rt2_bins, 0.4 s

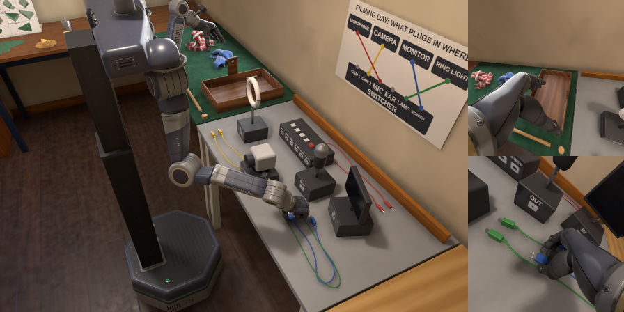R 409 -464 17, -3 7 -100, 100 1 -3, 23, tips 15 27 125, 24 65 126, 6 65 125, -10 40 66, -21 39 59. L 440 331 361, 24 -34 -91, -82 -57 0, 96, tips 15 12 123, 21 -106 124, 4 -106 125, -13 -107 122, -28 -104 102. Base. Camera -93 -1088 1011, 30 68 -67, 91 -41 -1

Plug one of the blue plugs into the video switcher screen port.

0 129 128 125 130 123 128 215 128 128 128 128 122 128 128 123 128 128 129 128 128 128 128 128 128 128 128 128 128 0 128 128 128 128 128 128 128 128 128 128 128 128 128 128 128 128 128 128
